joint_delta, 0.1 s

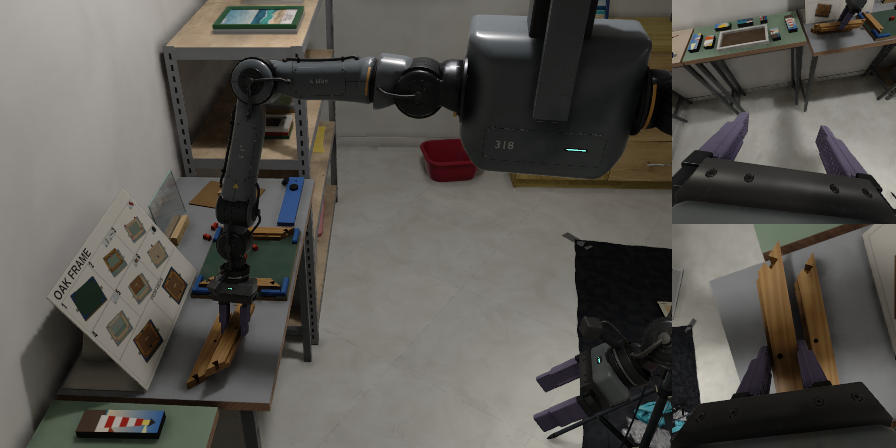R joints 6 94 -76 92 1 3 -90, 241 -632 50, 34 1 -94, 3 -100 0, 37. L joints 77 40 -92 96 -38 13 -136, 522 17 271, 6 -74 -67, -97 11 -22, 94. Torso joints 609. Base. Camera 1240 -149 1061, -81 -19 -56, -21 98 -2

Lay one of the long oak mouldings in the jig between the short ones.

R492543475566530434619463 L500501500501500500500500 B500500500
